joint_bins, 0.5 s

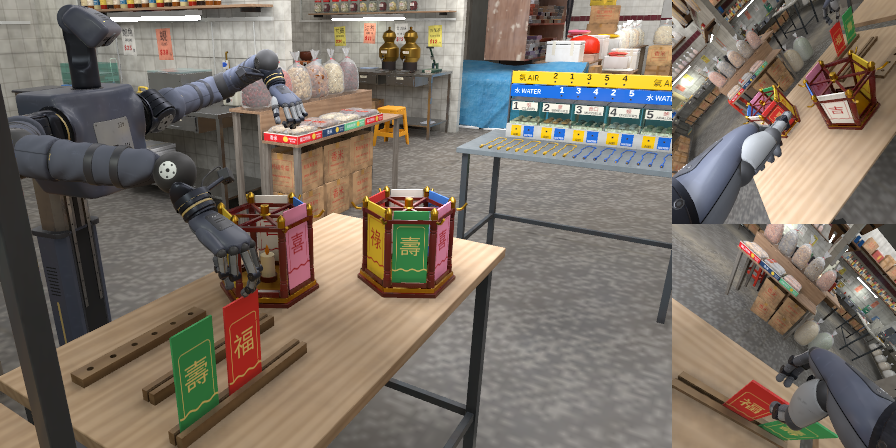R joints 99 47 -105 63 77 -50 36, 726 -404 225, 5 -1 -100, 98 -21 6, 28, tips 15 25 125, 24 68 125, 7 68 126, -10 40 66, -21 39 59. L joints 141 82 -119 116 103 -70 3, 455 333 351, 0 0 -100, -86 51 0, 0, tips 64 -96 80, 22 -63 93, 5 -64 98, -12 -60 93, -30 -54 80. Torso joints 728. Base. Camera 1205 -1152 652, -34 87 -34, 93 36 -1

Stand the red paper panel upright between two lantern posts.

122 126 120 126 127 141 136 37 128 132 126 127 126 127 128 126 126 128 128 127 128 128 127 128 129 128 129 127 128 128 0 128 128 128 128 128 128 128 128 128 128 128 128 128 128 128 129 128 128 128
